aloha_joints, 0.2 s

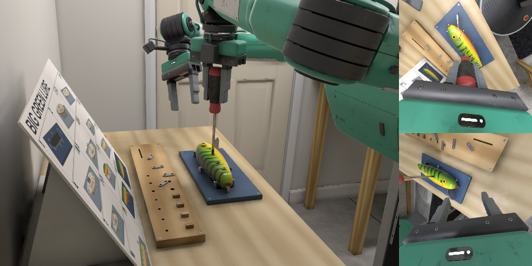R joints 75 64 -64 116 -73 81 -159, 513 -240 111, 0 49 -87, 50 -75 -43, 70. L joints 103 12 -84 101 103 -96 -48, 487 -60 175, 0 0 -100, -68 73 0, 29. Torso joints 570. Base. Camera 747 725 387, -26 -90 -34, -96 27 3
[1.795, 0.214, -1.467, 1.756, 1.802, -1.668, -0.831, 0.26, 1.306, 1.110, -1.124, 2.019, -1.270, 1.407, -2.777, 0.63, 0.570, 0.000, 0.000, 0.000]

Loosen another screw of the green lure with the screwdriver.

[1.827, 0.216, -1.509, 1.757, 1.827, -1.632, -0.316, 0.17, 1.306, 1.110, -1.124, 2.019, -1.269, 1.407, -2.778, 0.63, 0.570, 0.000, 0.000, 0.000]
